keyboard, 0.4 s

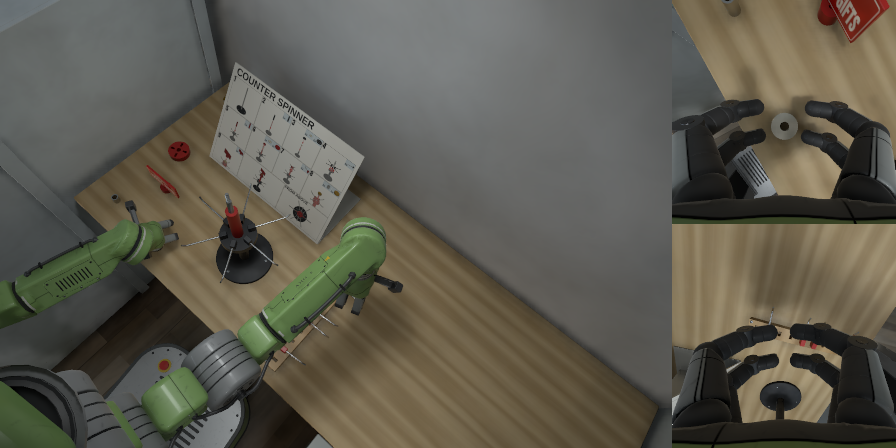R 124 950 283, 8 100 -4, -39 0 -92, 11, tips 18 -14 131, 18 14 131, -18 14 130, -18 -14 130. L -393 1083 459, -16 88 44, 94 0 34, 40, tips 18 28 131, 18 -28 131, -18 -28 131, -18 28 131. Base. Camera 1938, 7 90 43, 100 -8 0

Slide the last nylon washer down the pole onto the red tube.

R> x1 L> a1 f20 w2 x1
